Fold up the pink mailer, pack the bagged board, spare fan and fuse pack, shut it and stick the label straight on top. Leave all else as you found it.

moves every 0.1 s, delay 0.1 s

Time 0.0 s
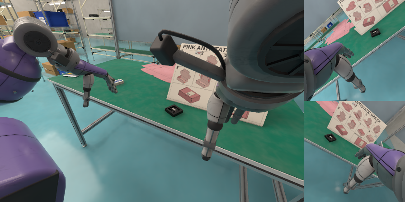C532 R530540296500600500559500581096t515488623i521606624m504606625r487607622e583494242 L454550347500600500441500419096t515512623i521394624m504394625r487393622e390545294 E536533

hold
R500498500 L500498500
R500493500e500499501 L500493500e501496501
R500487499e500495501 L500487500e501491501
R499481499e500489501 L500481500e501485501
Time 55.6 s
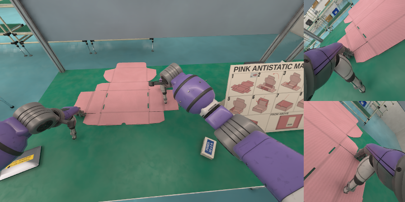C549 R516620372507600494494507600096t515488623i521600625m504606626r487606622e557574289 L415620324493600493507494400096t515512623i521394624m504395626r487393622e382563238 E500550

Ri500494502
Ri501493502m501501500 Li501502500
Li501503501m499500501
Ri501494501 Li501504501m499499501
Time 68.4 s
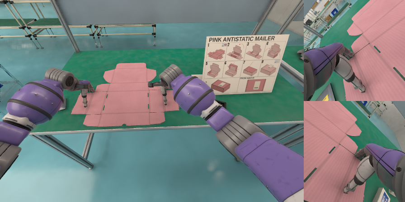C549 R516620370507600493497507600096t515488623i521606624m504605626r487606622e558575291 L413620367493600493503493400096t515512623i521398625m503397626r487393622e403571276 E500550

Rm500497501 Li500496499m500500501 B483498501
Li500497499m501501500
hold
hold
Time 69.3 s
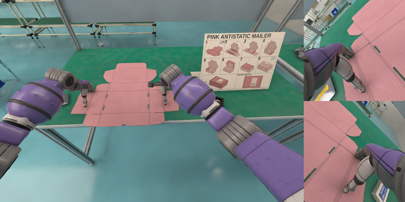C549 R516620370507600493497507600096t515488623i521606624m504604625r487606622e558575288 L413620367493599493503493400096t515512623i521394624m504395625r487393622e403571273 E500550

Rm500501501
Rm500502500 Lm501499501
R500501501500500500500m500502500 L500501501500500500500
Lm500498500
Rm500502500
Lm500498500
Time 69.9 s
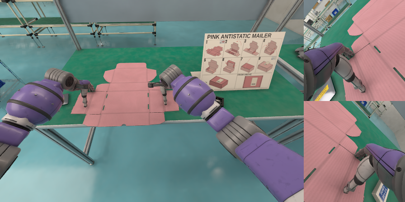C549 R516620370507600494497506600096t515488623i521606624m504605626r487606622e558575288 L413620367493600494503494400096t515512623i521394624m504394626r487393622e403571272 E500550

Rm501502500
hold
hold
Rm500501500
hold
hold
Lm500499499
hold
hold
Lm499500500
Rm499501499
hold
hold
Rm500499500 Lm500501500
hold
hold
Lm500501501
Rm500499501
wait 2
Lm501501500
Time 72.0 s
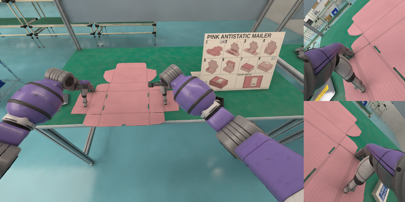C549 R516620370507600493497507600096t515488623i521606624m504607625r487606622e558575288 L413620367493600493503493400096t515512623i521394624m504394625r487393622e403571273 E500550

R502501500 L502501500 B500501500
R505501500m501500500 L504501501 B500503501
R507501500 L507501502 B499506501
R509501501 L509501502 B499508502
R512501501m500499500 L512501502 B499509502
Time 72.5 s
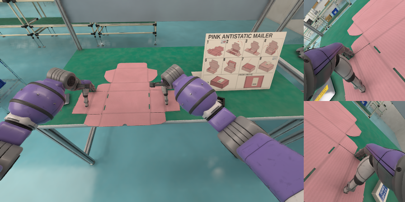C549 R518620370507600494497507600096t515488623i521606624m504607625r487606622e560575288 L415620368493600493503493400096t515512623i521394624m504394625r487393622e404571273 E500550

R514501501499501500500 L514501502499501500500 B499511503
R516500501 L516501503 B499512503
R518500501 L518501503500501500500 B498514503
R519501501500501500500 L518501504m500500501 B498515503
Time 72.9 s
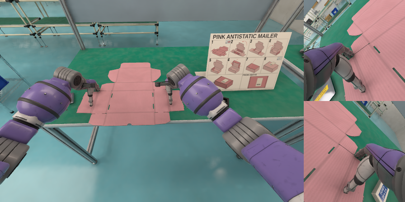C549 R524620370507599493498507600096t515488623i521606624m504606625r487606622e563575287 L421620369493599493502493400096t515512623i521394624m504394625r487393622e407572275 E500550

R520501501 L520501504 B498516504
R521501501 L521501504499501500500m500499500 B498517504
R521501501500501500500 L521501504 B498517504
R522501501 L521501504499501500500m499499500 B498517504
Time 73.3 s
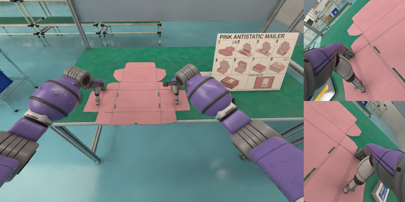C549 R532620371507600493499507600096t515488623i521606624m504606625r487606622e568575285 L429620370493599493501493400096t515512623i521394624m504394626r487393622e411573277 E500550

R521500501 L521501503 B499517504
R520500501499501500500 L520501503500501500500 B499516504
R519500501 L519501504 B498515504
R519501501m500501500 L518501503 B498514503
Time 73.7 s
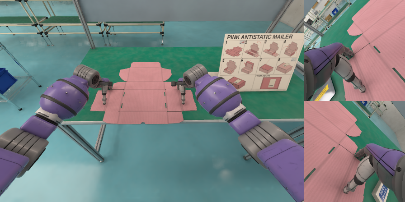C549 R541620371507600493501507600096t515488623i521606624m504606625r487606622e573575283 L438620371492599494500494400096t515512623i521394624m504394626r487393622e416574280 E500550

R517501500500501500500 L517501502499501500500m500500499 B498513503
R516501500 L515501503 B499512503
R513501501 L514501503i500501501 B499511503
R511501501 L511501502 B499509502
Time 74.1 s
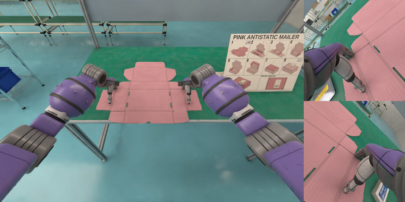C549 R548620371507600493501507600096t515488623i521606624m504607625r487606622e577574282 L445620372492599493499493400096t515512623i521394624m504393625r487393622e420575282 E500550

R508500500 L508500501 B499507501
R506500500 L506500500 B500504501
R503501500 Lm500501501 B500502501
Rm500499500
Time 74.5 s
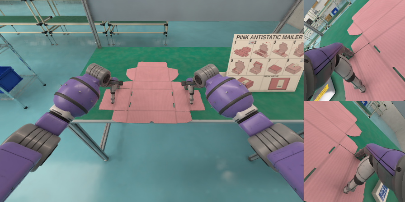C549 R551620371507600493502507600096t515488623i521606624m504607625r487606622e578574281 L448620373492599493499493400096t515512623i521394624m504393625r487393622e422575283 E500550

hold
L500501500i500499500
L500501501
hold
hold
hold
R500500500 L500500500500500500500
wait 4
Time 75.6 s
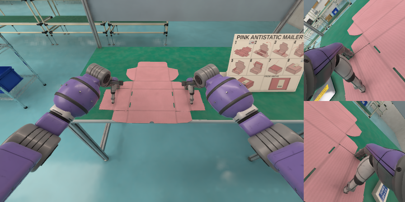C549 R551620371507600493501507600096t515488623i521606624m504606625r487606622e578574281 L448620373492599493499493400096t515512623i521395625m504394625r487393622e421575283 E500550

Rm499498501
hold
Lm500499500
hold
Rm500499500
hold
Rm501500500
hold
hold
hold
hold
hold
hold
hold
hold
Rm501501499
hold
hold
hold
hold
hold
hold
Rm499500500
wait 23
Lm500501500
hold
hold
hold
hold
hold
hold
hold
hold
hold
hold
hold
hold
hold
R500502486499500500500 L500502485499500500500
R500504471498500500500 L500504469498500499500
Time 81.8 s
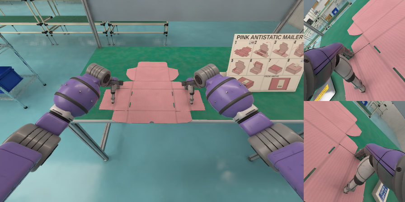C549 R551620371507599493501507600096t515488623i521606624m504607625r487606622e578574281 L448620373492599493499493400096t515512623i521395625m504394625r487393622e421575283 E500550

R501504462m500499501 L500504460
R501504462 L500504461
R500504464 L500504462
R500504466498499500500m501495502 L500504465
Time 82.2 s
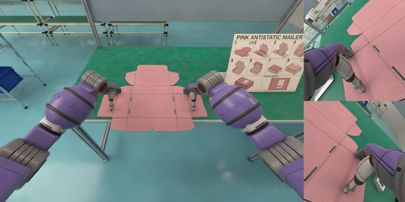C549 R551620358507599493501507600096t515488623i521607624m504610624r487606622e585578273 L448620360493600493499493400096t515512623i521394624m504392625r487393622e414580273 E500550

R500504476i501498501 L500504476m500503501
Rm501494502 L500503489i501500500
R500504498i501497501m500493501 Lm500504501
Lm500505501
